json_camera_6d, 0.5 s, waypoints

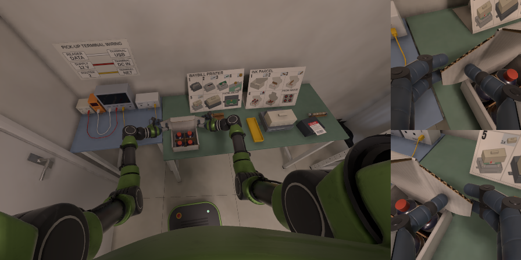R 40 -67 973, -51 -31 80, 80 -52 31, 21, tips 0 -19 144, 12 19 146, -12 20 146. L -203 -42 957, 32 -40 86, 92 33 -19, 21, tips 0 19 145, 12 -18 146, -12 -20 146. Base. Camera 971, 0 -51 -86
{"right": {"position": [0.040, -0.067, 0.973], "rotation": [-0.323, -0.797, -0.510, 0.796, -0.521, 0.310], "gripper": 0.021, "thumb": [0.000, -0.019, 0.144], "index": [0.012, 0.019, 0.146], "middle": [-0.012, 0.020, 0.146]}, "left": {"position": [-0.203, -0.042, 0.957], "rotation": [0.211, -0.854, -0.475, 0.923, 0.334, -0.190], "gripper": 0.021, "thumb": [0.000, 0.019, 0.145], "index": [0.012, -0.018, 0.146], "middle": [-0.012, -0.020, 0.146]}, "base": [0.000, 0.000, 0.000]}

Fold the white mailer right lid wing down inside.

{"right": {"position": [0.036, -0.057, 0.965], "rotation": [-0.233, -0.884, -0.405, 0.921, -0.335, 0.201], "gripper": 0.000, "thumb": [0.000, -0.008, 0.141], "index": [0.012, 0.009, 0.143], "middle": [-0.012, 0.008, 0.143]}, "left": {"position": [-0.197, -0.033, 0.951], "rotation": [0.092, -0.918, -0.386, 0.989, 0.128, -0.069], "gripper": 0.000, "thumb": [0.000, 0.008, 0.141], "index": [0.012, -0.009, 0.144], "middle": [-0.012, -0.008, 0.143]}, "base": [0.000, 0.000, 0.000]}
